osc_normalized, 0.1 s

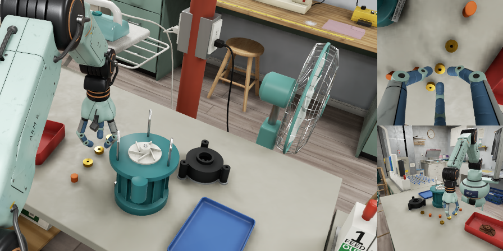R 555 -27 45, 1 0 -100, 39 92 0, 34, tips 0 -26 146, 21 12 146, -21 12 146. Base. Camera -286 -227 733, 82 -4 -58, 4 -99 13

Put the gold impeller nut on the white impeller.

[-0.001, 0.000, -0.052, 0.000, 0.000, 0.000, 0.55, 0.000, -0.008, 0.004, 0.000, 0.000, 0.000, 0.000, 0.000, 0.000, 0.000, 0.000, 0.000]
